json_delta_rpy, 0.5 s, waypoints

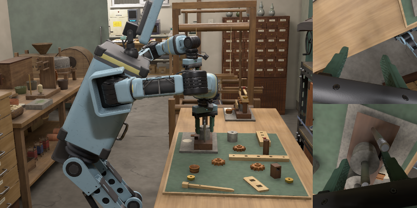R 452 -57 94, 0 -1 -100, -92 -40 1, 62. L 427 346 262, 0 0 -100, -72 -69 0, 62. Base. Camera 254 -1863 671, -1 97 -24, 100 1 -3

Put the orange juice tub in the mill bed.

{"right": {"position": {"x": -0.8, "y": 0.9, "z": 31.8}}, "left": {"position": {"x": 0.0, "y": -0.2, "z": 0.1}}, "base": {"forward": -0.1, "left": 0.1, "turn_left": 0.0}}
